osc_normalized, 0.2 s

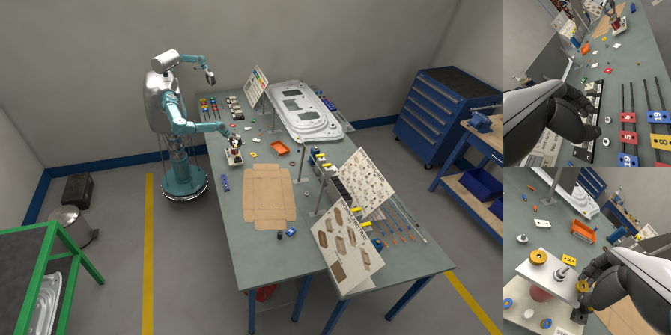R 462 -498 142, 0 0 -100, 99 -12 0, 15, tips 9 31 123, 25 62 126, 6 61 124. L 409 335 243, 0 -1 -100, -62 78 -1, 28, tips 15 -25 125, 24 -68 126, 6 -68 125. Base. Camera 167 -2107 1466, 18 70 -69, 97 -25 0

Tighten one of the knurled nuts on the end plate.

[0.001, 0.005, 0.006, -0.001, -0.003, -0.238, 0.99, 0.013, 0.009, -0.008, 0.001, -0.007, -0.008, 0.000, 0.000, 0.000, 0.000, 0.000, 0.000, 0.000, 0.000, 0.000, 0.43, 0.000, 0.000, 0.000, 0.000, 0.000, 0.000, 0.000, 0.000, 0.000, 0.000, 0.000, 0.000]
